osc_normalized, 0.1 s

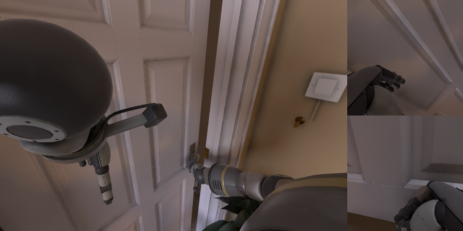R 582 -512 809, 22 -69 -69, 97 24 7, 0, tips 12 33 104, 18 40 105, 3 39 105, -10 38 102, -23 54 92. L 361 -54 1242, 0 0 -100, -100 0 0, 81, tips 13 10 103, 18 -89 104, 3 -90 105, -11 -90 102, -24 -88 86. Camera 139 -52 1440, 74 -52 -42, -57 -82 0

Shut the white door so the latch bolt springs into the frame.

[-0.124, 0.005, 0.003, -0.003, 0.000, -0.047, 1.00, 0.000, 0.000, 0.000, 0.000, 0.000, 0.000, 0.000, 0.000, 0.000, 0.000, 0.000, 0.000, 0.000, 0.000, 0.000, 0.000, 0.000, 0.000, 0.000, 0.000, 0.000, -1.00, 0.000, 0.000, 0.000, 0.000, 0.000, 0.000, 0.000, 0.000, 0.000, 0.000, 0.000, 0.000, 0.000, 0.000, 0.000]
